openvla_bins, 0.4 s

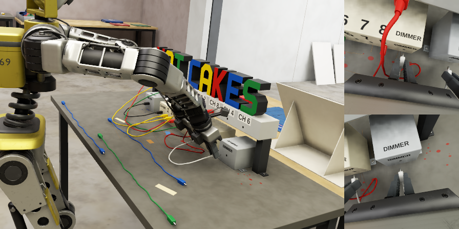R 145 134 1282, 36 78 51, 47 31 -82, 12. L 88 91 1398, 37 78 50, 47 31 -82, 12. Base. Camera 557, 8 -95 -31

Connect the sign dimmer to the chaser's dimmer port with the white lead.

135 130 129 128 128 128 0 129 129 130 128 128 128 0 128 128 128
